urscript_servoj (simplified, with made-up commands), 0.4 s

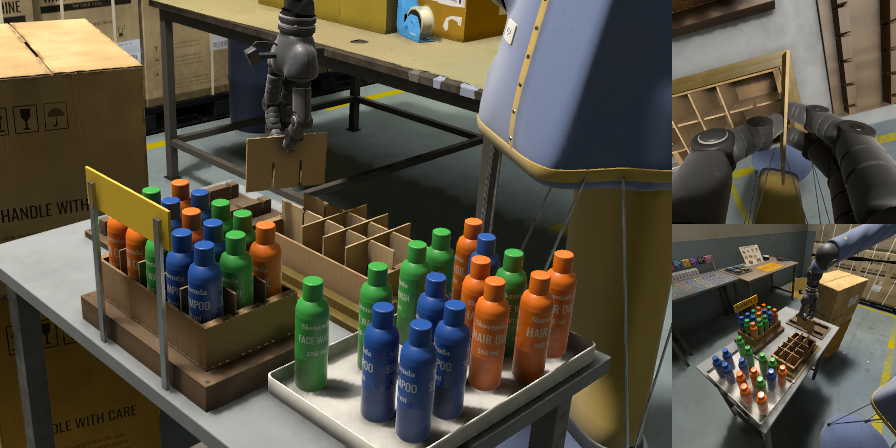R joints 126 -2 -112 100 -63 28 -90, 652 214 220, 6 -2 -100, 21 -98 3, 0, tips 0 -10 176, 15 10 178, -15 11 178. Torso joints 606. Base. Camera 917 1640 706, -22 -89 -40, -97 23 3
servoj([2.1974, -0.0367, -1.9578, 1.7529, -1.0920, 0.4838, -1.5680])
rq_move(255)
set_thumb([0.000, -0.010, 0.176])
set_index([0.015, 0.010, 0.178])
set_middle([-0.015, 0.011, 0.178])
set_torso([0.606])
set_base([0.000, 0.000, 0.0000])

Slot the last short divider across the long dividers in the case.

servoj([2.2287, -0.0927, -1.9477, 1.7943, -1.0433, 0.4750, -1.7320])
set_thumb([0.000, 0.003, 0.170])
set_index([0.015, -0.002, 0.174])
set_middle([-0.015, 0.001, 0.174])
